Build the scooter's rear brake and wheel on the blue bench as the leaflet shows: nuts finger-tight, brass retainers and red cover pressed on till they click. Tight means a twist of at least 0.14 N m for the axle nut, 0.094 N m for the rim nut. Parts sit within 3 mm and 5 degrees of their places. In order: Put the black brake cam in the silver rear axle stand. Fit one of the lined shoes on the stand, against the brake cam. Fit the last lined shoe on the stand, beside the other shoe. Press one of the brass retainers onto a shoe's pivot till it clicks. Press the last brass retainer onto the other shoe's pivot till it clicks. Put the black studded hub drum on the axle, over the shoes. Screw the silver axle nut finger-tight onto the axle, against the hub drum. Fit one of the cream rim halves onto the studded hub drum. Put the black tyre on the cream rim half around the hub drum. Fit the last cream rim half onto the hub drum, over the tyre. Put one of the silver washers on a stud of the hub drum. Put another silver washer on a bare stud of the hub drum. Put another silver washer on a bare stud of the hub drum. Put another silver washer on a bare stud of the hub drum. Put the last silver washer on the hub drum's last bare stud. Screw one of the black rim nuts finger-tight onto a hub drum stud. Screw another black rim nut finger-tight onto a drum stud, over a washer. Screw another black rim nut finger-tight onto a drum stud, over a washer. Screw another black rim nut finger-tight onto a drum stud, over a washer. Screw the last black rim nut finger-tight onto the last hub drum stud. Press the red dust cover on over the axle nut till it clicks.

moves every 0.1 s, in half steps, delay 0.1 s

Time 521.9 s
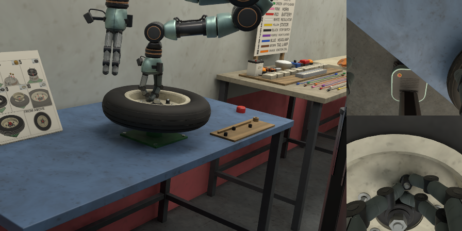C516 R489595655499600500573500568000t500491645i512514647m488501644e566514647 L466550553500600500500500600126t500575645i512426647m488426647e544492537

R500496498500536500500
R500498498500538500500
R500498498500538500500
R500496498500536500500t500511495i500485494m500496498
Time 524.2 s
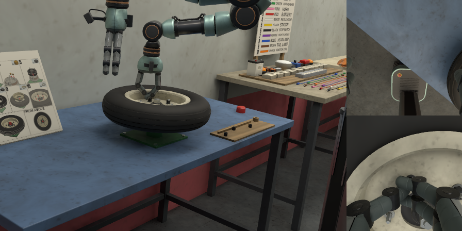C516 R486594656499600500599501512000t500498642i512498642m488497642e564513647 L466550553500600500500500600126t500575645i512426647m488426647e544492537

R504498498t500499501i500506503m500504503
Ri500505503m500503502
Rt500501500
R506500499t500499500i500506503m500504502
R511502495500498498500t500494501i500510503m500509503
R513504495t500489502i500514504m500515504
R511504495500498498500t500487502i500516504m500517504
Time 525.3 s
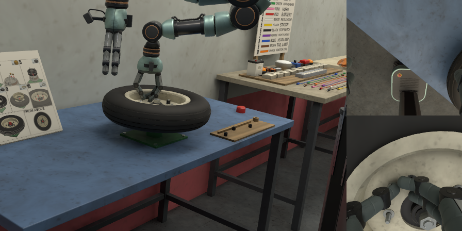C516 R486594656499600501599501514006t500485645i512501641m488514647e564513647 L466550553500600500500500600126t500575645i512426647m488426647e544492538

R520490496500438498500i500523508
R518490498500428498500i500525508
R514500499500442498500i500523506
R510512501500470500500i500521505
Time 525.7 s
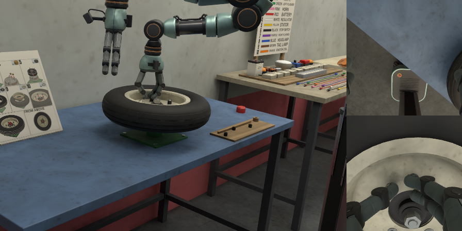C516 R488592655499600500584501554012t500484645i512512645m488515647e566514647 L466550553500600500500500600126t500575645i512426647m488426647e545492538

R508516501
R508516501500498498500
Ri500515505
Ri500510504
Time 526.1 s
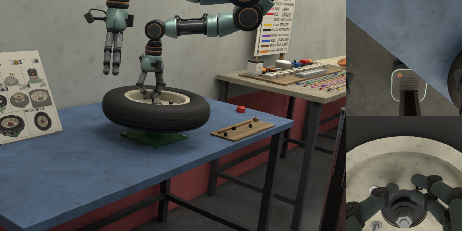C516 R488593655499600501580500560016t500484645i512519646m488514646e566514647 L466550553500600500500500600126t500575645i512426647m488426647e544491537

Ri500509504
R510510501t500501500i500502501m500500501
R510502501t500505498i500497499m500497499
R508496501t500510497i500493498m500494498
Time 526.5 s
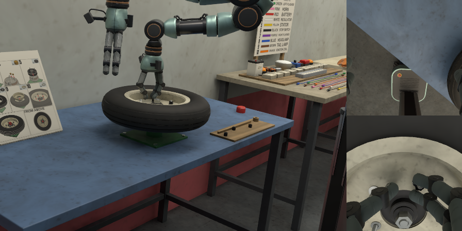C516 R489593655499600501580500560013t500485645i512518647m488512646e566514647 L466550553500600500500500600126t500575645i512426647m488426647e544491537

R506488499t500513495i500490497m500492497
R504482498498496500500t500509497i500492498m500494498
R504482498500490500500t500493503i500500502m500505502
R504488500500472500500i500503502
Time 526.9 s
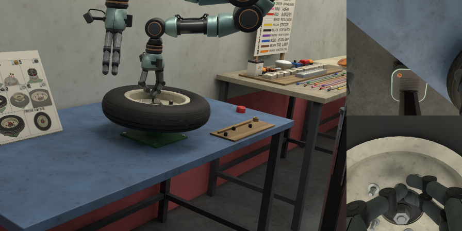C516 R489590656500600500578500563000t500495642i512510645m488507644e567515648 L466550553500600500500500600126t500575645i512426647m488426647e544492538

R504492500500448502500i500504502
R506494503498430502500
R508496503498420500500
R508496503500414500500t500499500m500501500
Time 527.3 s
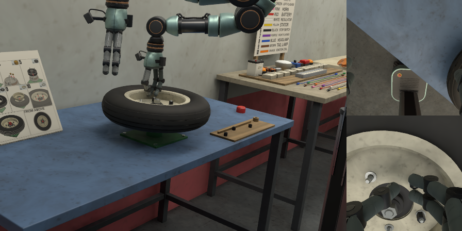C516 R490590656500600499543501590011t500486646i512514647m488513647e568516649 L466550553500600500500500600126t500575645i512426647m488426647e544492537

R508496503500410500500
R508496503500410500500
R508496503500412500500
R510496503500412502500
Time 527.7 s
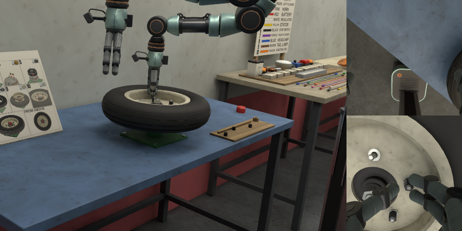C516 R491589657500600499480501598012t500485646i512514647m488514647e569516649 L466550553500600500500500600126t500575645i512426647m488426647e544492537

R510496503498414502500
R508496503500412500500
R508494503500412500500
R508496501500412500500
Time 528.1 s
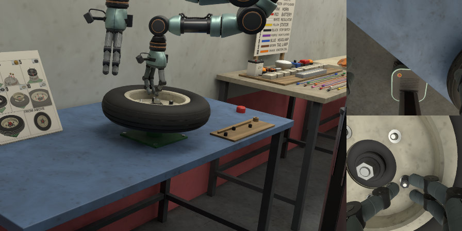C516 R492589658500600499427501569012t500485646i512514647m488514647e571516650 L466550553500600500500500600126t500575645i512426647m488426647e544492537

R508496503500410500500
R508496501500412500500
R508496503500412502500
R508496503500420502500
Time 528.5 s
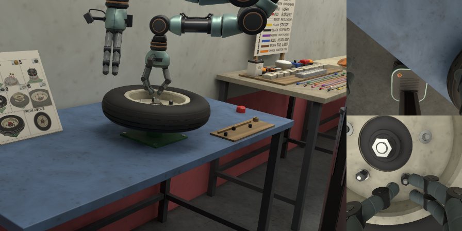C516 R493589658501600499401501512012t500485646i512514647m488514647e572517651 L466550553500600500500500600126t500575645i512426647m488426647e544492537

R508496503500438500500
R506496501500458500500
R504498498500480500500
R502498498
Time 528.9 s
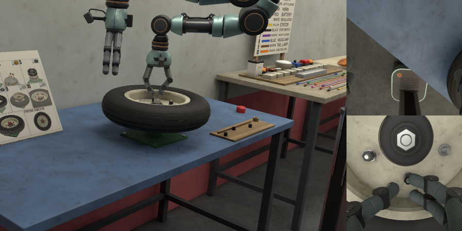C516 R494589659501600499402500479012t500485646i512514647m488514647e573517651 L466550553500600500500500600126t500575645i512426647m488426647e544492537

hold
hold
R500504498
R500512498
R500516498502500502500
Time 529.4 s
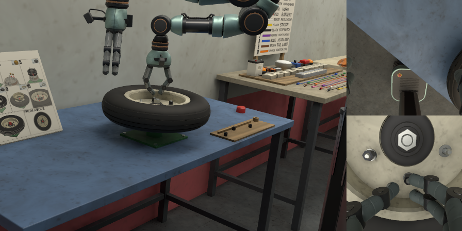C516 R494589659501600499402500480012t500485646i512514647m488514647e572517651 L466550553500600500500500600126t500575645i512426647m488426647e544492537

R500518498
R500518496
R500516496
R500508498
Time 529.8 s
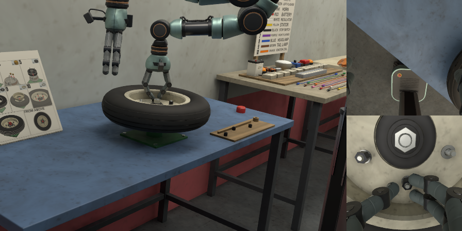C516 R493594658500600500402500480012t500485646i512514647m488514647e571517650 L466550553500600500500500600126t500575645i512426647m488426647e544492537

hold
hold
R502498498t500504500i500496500m500496500
Rt500505498i500496499m500496499
Rt500503500i500497500m500497500
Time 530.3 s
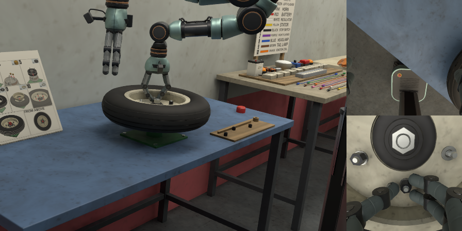C516 R493595658500600500402500480009t500486646i512513647m488513647e571517650 L466550553500600500500500600126t500575645i512426647m488426647e544492537

Rt500505498i500497499m500497499
Rt500511496i500492497m500492497
Rt500515493i500489495m500489495
Rt500513494i500491496m500491496
Rm500493498
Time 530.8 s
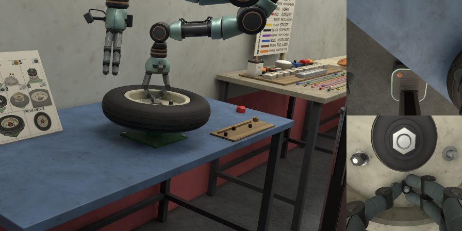C516 R493595658500600500402500480002t500489645i512510646m488507645e571517650 L466550554500600500500500600126t500575645i512426647m488426647e544492537

Rt500511496m500497500
R500496498502496500500t500510496m500498500
R498496498502492500500t500509496i500492497m500499499
R496496498500490500500t500508496i500494498m500500499
R494496497500492502500t500506497i500495498m500501500
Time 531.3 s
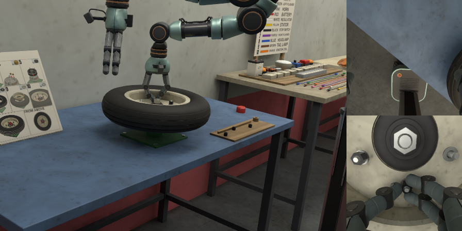C516 R493595658500600501403500476002t500489645i512510646m488507645e570516650 L466550553500600500500500600126t500575645i512426647m488426647e544491537

R494496497500492502500i500496499m500502501
R494496497500490500500t500507497i500495498
R494496495500490500500t500508497i500494498m500500501
R494496495500490500500
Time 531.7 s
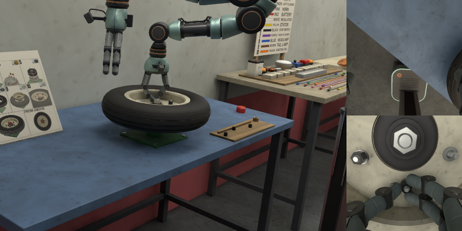C516 R492595658500600500404500470003t500489645i512510646m488507645e569516649 L466550553500600500500500600126t500575645i512426647m488426647e544491537

R496496496500492500500
R496496496500492500500t500507497m500501500
R496496496500490502500t500506497i500496498m500502500
R494496495500490502500t500505498i500497499m500503501
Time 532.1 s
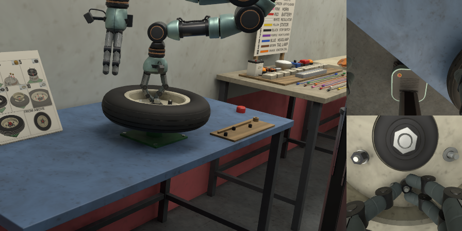C516 R491595658500600500406501465003t500488645i512510646m488507646e568515649 L466550553500600500500500600126t500575645i512426647m488426647e544491537

R494496495500490500500m500504501
R494496495500492500500t500507497i500495498m500502501
R494496495500492500500t500508497m500501500
R494496495500492502500m500499499
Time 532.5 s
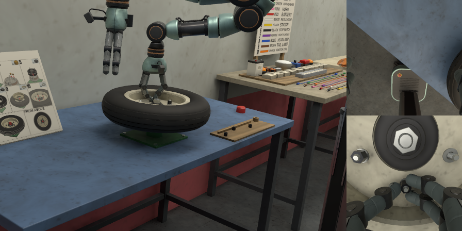C516 R491595658500600500409500459005t500488646i512510646m488509646e567515649 L466550553500600500500500600126t500575645i512426647m488426647e544491537

R494496495500490502500m500498499
R494496495500490500500
R494496495500490500500t500510496
R496496496500492500500i500495498
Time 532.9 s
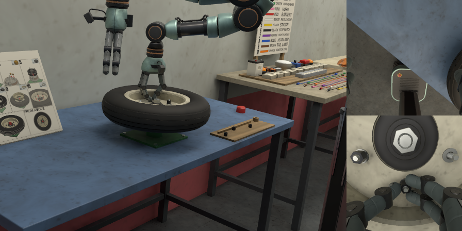C516 R490595657500600500412501453005t500488646i512510646m488509646e566514648 L466550553500600500500500600126t500575645i512426647m488426647e544491537

R494496495500492502500
R494496495500490502500t500509496
R495496493500490502500
R495496493500492500500
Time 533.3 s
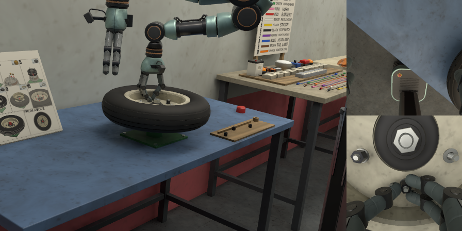C516 R489595657500600500415500448004t500488645i512510646m488509646e565514648 L466550553500600500500500600126t500575645i512426647m488426647e544491537

R495496493500492500500
R496496496500492500500
R498496496500494502500
hold
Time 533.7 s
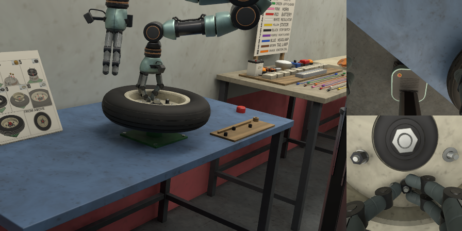C516 R488595657500600500418500443004t500488645i512510646m488509646e564513648 L466550553500600500500500600126t500575645i512426647m488426647e544491537

hold
hold
hold
hold
hold
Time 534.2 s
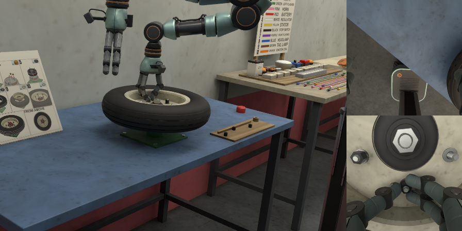C516 R488595657499600500418500443006t500487646i512510646m488509646e565513648 L466550553500600500500500600126t500575645i512426647m488426647e544491537

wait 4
R500496498t500505498i500497499m500499500
R502496498t500501500i500499500m500499500
Rt500498500i500502500m500502500
Rt500497500i500503500m500503500
Rt500497500i500504500m500505500
R504498500
hold
Rt500499499
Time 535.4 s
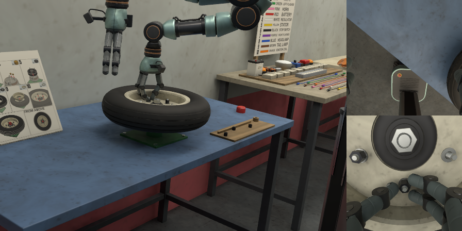C516 R488595657499600500418500443013t500484646i512514646m488514646e565514648 L466550553500600500500500600126t500575645i512426647m488426647e544492537

R504498498i500501500m500501500
Ri500502500m500501500
Rm500502500
R504498498
hold
R504498498
hold
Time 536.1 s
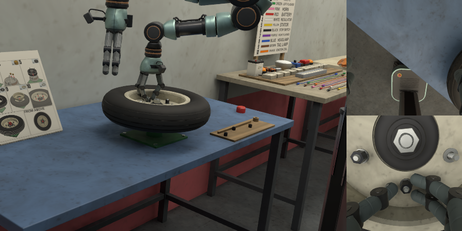C516 R488595657500600500418500443016t500483645i512516646m488516646e565514648 L466550553500600500500500600126t500575645i512426647m488426647e544492537

hold
R502490498500458500500t500501500i500499500m500499500
R500484500500416500500t500506499i500495499m500496499
R500482500500396500500t500502500i500498500m500499500
R500486500500394500500t500506497i500494498m500495498
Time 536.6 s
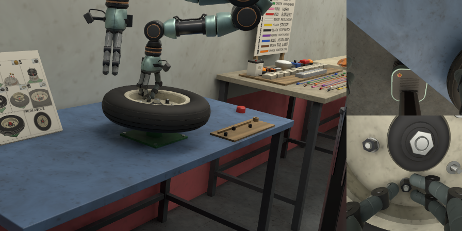C516 R488593657500600500453500412010t500487645i512513646m488514646e565514648 L466550553500600500500500600126t500575645i512426647m488426647e544492537

R496496496500394500500t500497501i500502501m500501501
R490502495502402500500t500497501
R493508493502438500500i500503501
R496510496500474500500
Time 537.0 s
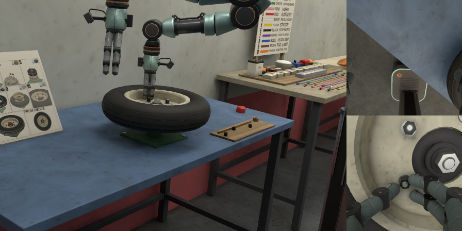C516 R486593656500600500515500401013t500484645i512514647m488515647e563512647 L466550553500600500500500600126t500575645i512426647m488426647e544492537

R502508498
hold
hold
hold
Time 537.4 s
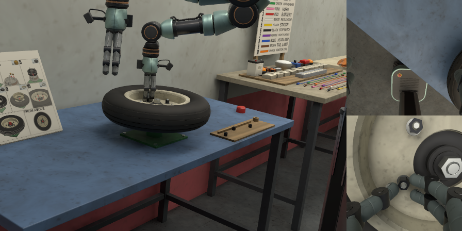C516 R486595656500600500517500401013t500485645i512515647m488515647e562512647 L466550553500600500500500600126t500575645i512426647m488426647e544492537

R502498500t500499501
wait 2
R502498500t500498501
R500498502500498500500t500504500i500496500m500495500
Rt500505500i500495500
Rt500506500m500494500
Rt500505500i500500499m500494500
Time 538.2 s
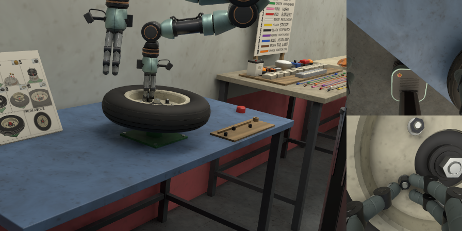C516 R486595656500600500518500402007t500488646i512513647m488511647e562512647 L466550553500600500500500600126t500575645i512426647m488426647e544492537

Rt500500499m500494500
R502498498t500502499i500497499m500499499
Rt500510495i500488496m500494496
Rt500520490i500482493m500488493
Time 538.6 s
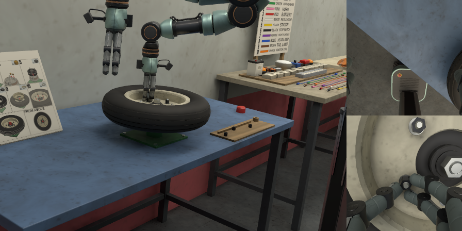C516 R486595657500600500518500402003t500490645i512514647m488506646e562512647 L466550553500600500500500600126t500575645i512426647m488426647e544492537

R502496500t500525486i500479491m500484491
Rt500523487m500488494
R502496500500502500500i500478490
R502496500500512500500i500477489
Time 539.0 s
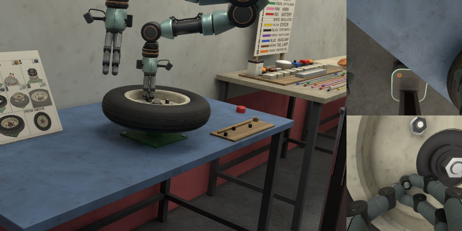C516 R486595657500600500518500402000t500493645i512514647m488498642e562511648 L466550553500600500500500600126t500575645i512426647m488426647e544492537

R504496500500522500500
R504496500502528502500
R504496500502528502500
R502496498500518500500
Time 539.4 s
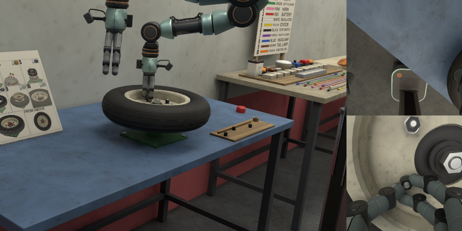C516 R486595657500600500502500400000t500493645i512514647m488498642e562512648 L466550553500600500500500600126t500575645i512426647m488426647e544492537

hold
R502496498
hold
hold
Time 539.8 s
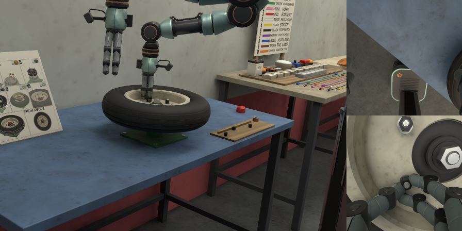C516 R486595657500600500497500400000t500493645i512514647m488498642e562511648 L466550553500600500500500600126t500575645i512426647m488426647e544492537

hold
hold
R500494498
hold
hold
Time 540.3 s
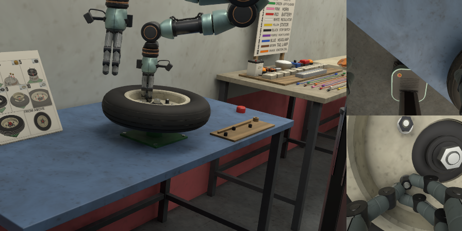C516 R486595657501600500497500400000t500493645i512514647m488498642e562511648 L466550553500600500500500600126t500575645i512426647m488426647e544492537

R500494498502514502500
R500494498502526502500
R502494500500532500500
R502494500500532500500
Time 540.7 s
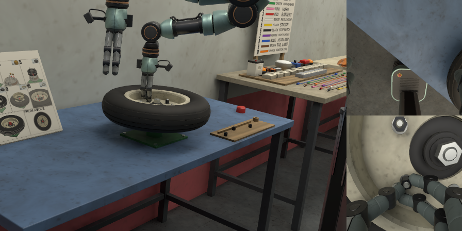C516 R486595657500600500483500401000t500493645i512514647m488498642e562512648 L466550554500600500500500600126t500575645i512426647m488426647e544492537

R500496500500534500500
R500494500502532502500t500521488i500476488
R500494500502522502500
hold
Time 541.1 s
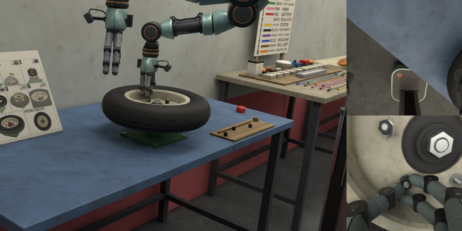C516 R486595658500600500464500407000t500493645i512514647m488498642e562512648 L466550553500600500500500600126t500575645i512426647m488426647e544492537

hold
R500494498500502500500t500516492i500482493m500494497
Rt500506498i500494498m500498499
Rt500499500i500501500m500501500
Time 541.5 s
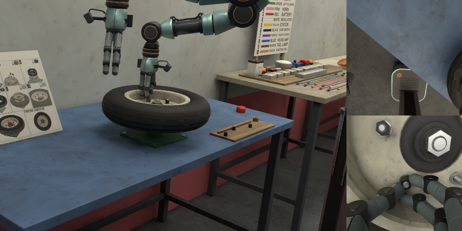C516 R486595658500600500463500407000t500492645i512514647m488499642e562511648 L466550553500600500500500600126t500575645i512426647m488426647e544491537

Rt500498500i500502500m500502500
Rt500497499i500502499m500503500
Rt500496499i500503499m500504500
Rt500494500i500503499m500510502
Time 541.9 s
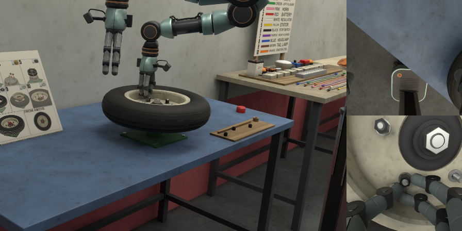C516 R486594658500600500463500407003t500489645i512517647m488501642e562511648 L466550553500600500500500600126t500575645i512426647m488426647e544492537

Ri500502499m500512503
Ri500498500m500511503
Ri500497500
R504498498
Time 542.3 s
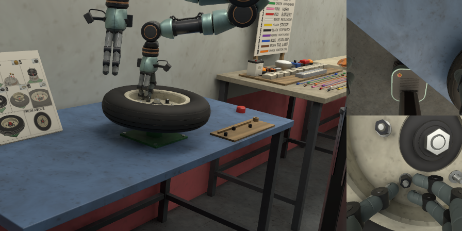C516 R486595658500600500463500407014t500484645i512517647m488513645e562512648 L466550553500600500500500600126t500575645i512426647m488426647e544492537

R504500498m500502501
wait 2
R502496500i500499500
hold
Rt500499500m500501500
R502492498
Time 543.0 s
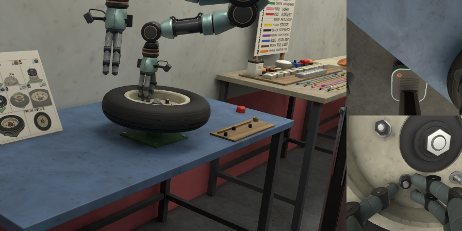C516 R486595658500600500463500407015t500484645i512517647m488515646e562511648 L466550553500600500500500600126t500575645i512426647m488426647e544492537

R504482498
R504468500
R522458506500498500500
R551452517500496500500
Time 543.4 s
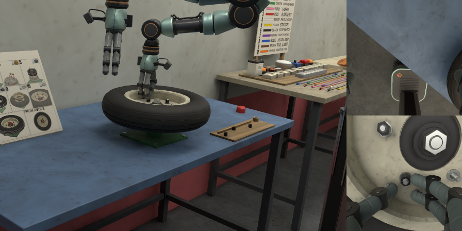C516 R486591658500600500463500407016t500483645i512516647m488516646e565514649 L466550553500600500500500600126t500575645i512426647m488426647e544492537

R580456528500492500500
R595464533500490500500
R605476536500488500500
R609488539500488498500
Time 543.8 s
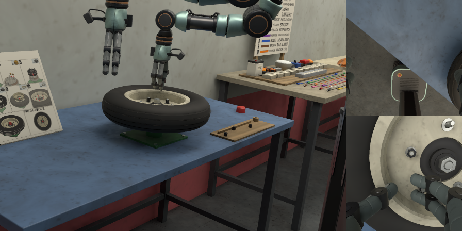C516 R502582664499600501468500405016t500483645i512516647m488516646e585520659 L466550553500600500500500600126t500575645i512426647m488426647e544492537

R609496539498490498500
R609500537498490498500
R607500536500490500500
R607502538500488500500
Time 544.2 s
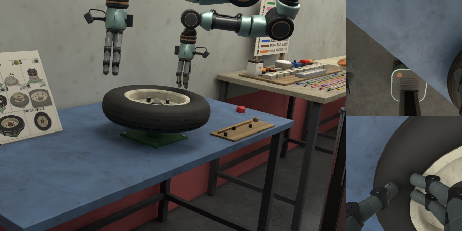C516 R524582672500600500476500403016t500483645i512516647m488516646e607517673 L466550553500600500500500600126t500575645i512426647m488426647e544491537

R603512536500488500500
R599532534498490500500
R593546531498490500500
R591552533500490498500
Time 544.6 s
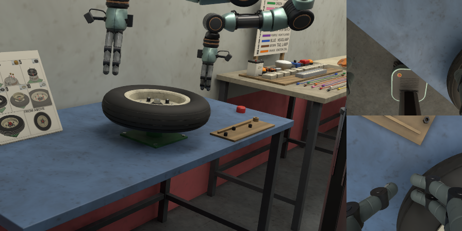C516 R545587679500600500484500401016t500483645i512516647m488516646e624507686 L466550554500600500500500600126t500575645i512426647m488426647e544491537

R591554533500488500500
R591556531500488500500
R593556531500488500500
R591554531500490500500
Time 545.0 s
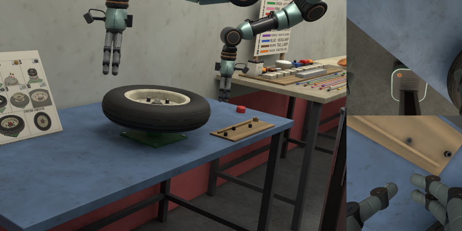C516 R563599686500600500492500400016t500483645i512516647m488516646e634500690 L466550553500600500500500600126t500575645i512426647m488426647e544491537

R593556533500490500500
R589554531502490500500
R586550528502490500500
R566538522500492500500
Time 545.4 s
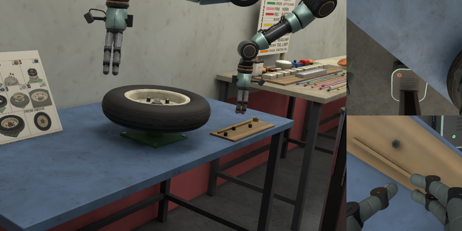C516 R582610693500600500499500400016t500483645i512516647m488516646e641497688 L466550554500600500500500600126t500575645i512426647m488426647e544491537

R545524514500494500500
R524510506
hold
hold
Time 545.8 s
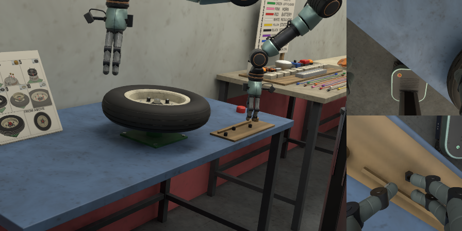C516 R590615696500600500503500400016t500483645i512516647m488516646e643497687 L466550553500600500500500600126t500575645i512426647m488426647e544491537

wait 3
R500498498
hold
R500498498
hold
hold
R504506496500502500500
R507514493500504502500
